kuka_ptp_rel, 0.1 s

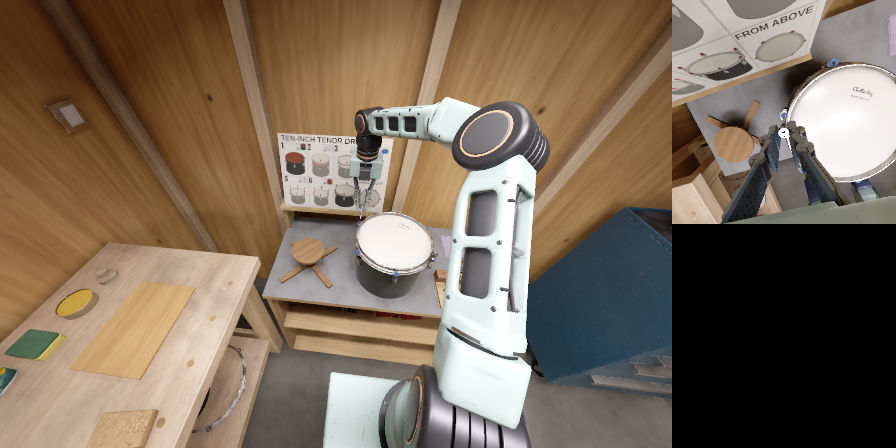R joints 15 50 47 73 -36 72 -144, 614 117 298, 0 0 -100, -6 -100 0, 15. Torso joints 431. Base. Camera 0 144 809, 70 7 -71, 11 -99 0

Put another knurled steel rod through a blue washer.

PTP_REL {A1 -0.13, A2 0.44, A3 -0.26, A4 0.24, A5 -0.23, A6 -0.63, A7 0.17}
GRIP(7.7)
